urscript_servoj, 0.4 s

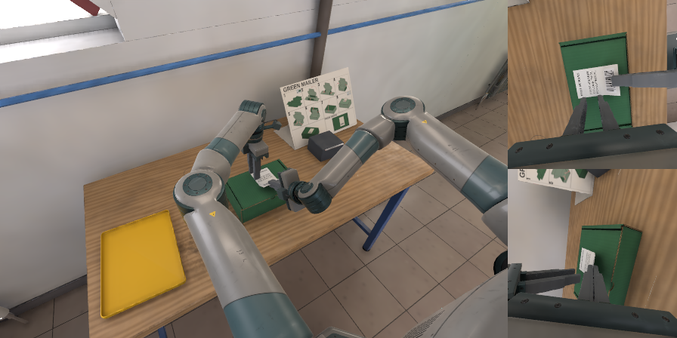R joints 94 17 -113 118 -150 88 24, 673 -23 105, 82 -1 -57, -57 0 -82, 0. L joints 91 7 -89 58 90 -91 -39, 740 16 120, 0 0 -100, -100 1 0, 27. Torso joints 646. Base. Camera 170 303 762, 64 -32 -70, -47 -88 -3
servoj([1.6491, 0.2900, -1.9742, 2.0626, -2.6211, 1.5308, 0.4225]) # right
rq_move(255) # right
servoj([1.5947, 0.1220, -1.5550, 1.0210, 1.5776, -1.5969, -0.6814]) # left
rq_move(202) # left
set_torso([0.646])
set_base([0.000, 0.000, 0.0000])

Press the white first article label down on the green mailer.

servoj([1.6396, 0.2873, -1.9789, 2.0638, -2.6308, 1.5361, 0.4287]) # right
servoj([1.5672, 0.0371, -1.5846, 0.9440, 1.5706, -1.5526, -0.6738]) # left
set_base([0.000, 0.000, 0.0001])
